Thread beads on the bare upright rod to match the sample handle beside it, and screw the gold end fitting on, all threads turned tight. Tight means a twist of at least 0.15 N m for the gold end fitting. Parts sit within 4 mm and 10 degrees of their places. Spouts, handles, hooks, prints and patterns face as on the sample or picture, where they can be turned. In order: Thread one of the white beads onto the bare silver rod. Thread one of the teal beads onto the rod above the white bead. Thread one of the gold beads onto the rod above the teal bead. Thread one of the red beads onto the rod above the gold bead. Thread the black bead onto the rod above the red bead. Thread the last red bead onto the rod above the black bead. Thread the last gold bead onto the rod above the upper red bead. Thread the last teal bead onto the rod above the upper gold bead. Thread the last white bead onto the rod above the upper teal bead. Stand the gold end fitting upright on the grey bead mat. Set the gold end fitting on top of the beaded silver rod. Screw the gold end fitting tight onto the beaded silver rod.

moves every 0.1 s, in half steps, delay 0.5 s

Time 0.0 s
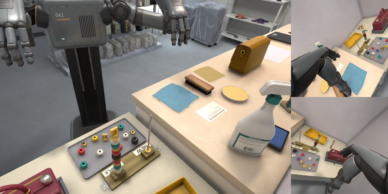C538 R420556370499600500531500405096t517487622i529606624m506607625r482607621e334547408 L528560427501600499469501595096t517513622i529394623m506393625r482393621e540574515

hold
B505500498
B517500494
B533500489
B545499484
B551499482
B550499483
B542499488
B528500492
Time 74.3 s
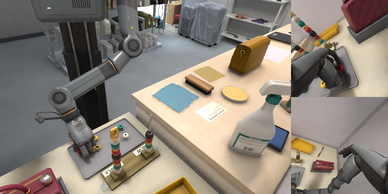C538 R419514340499600500524500403096t517487622i529606623m506607625r482607621e335505383 L448649354502600497424503565010t517473607i525437608m506456574r487460566e488578437

hold
Lm500500497r500500497
hold
Lm500500497r500499498
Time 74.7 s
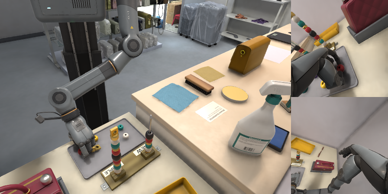C538 R419514340499600500524500403096t517487622i529606623m506607625r482607621e335505383 L448648354502600497424503565009t517472607i525437609m506456569r487460561e488578437

L500498500
L500490500
L504476501500498500500m500499498r500499499
L516456501500496500500
L533440500500494500500e538492501
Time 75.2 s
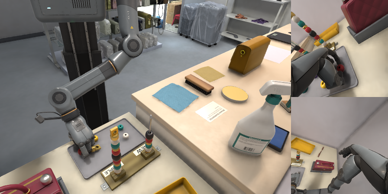C538 R419514340499600500524500403096t517487622i529606623m506607625r482607621e335505383 L448648354502600497424503565009t517472608i525437609m506456566r487460558e488578437

L551432499500492500500
L563430500502490500500
L569430503502490500500
L569428503500490498500
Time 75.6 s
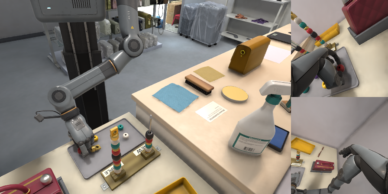C538 R419514340500600500524500403096t517487622i529606623m506607625r482607621e335505383 L449645354502600498424503565010t517472608i525437609m506455564r487458557e490578437

L569428501500488498500e546484507
L567430500500488500500
L567428500500490500500
L569430501502490498500
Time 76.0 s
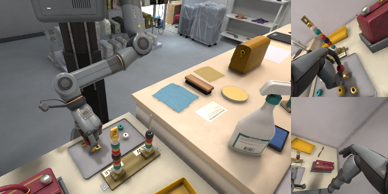C538 R419514340500600500524500403096t517487622i529606623m506607625r482607621e335505384 L463628354501600498419502559010t517472608i525437609m506455563r487458557e501576439

L571432501502488498500
L573434501500488500500e536478505
L579444501500490500500e539476509
L586454500500490498500e536478513
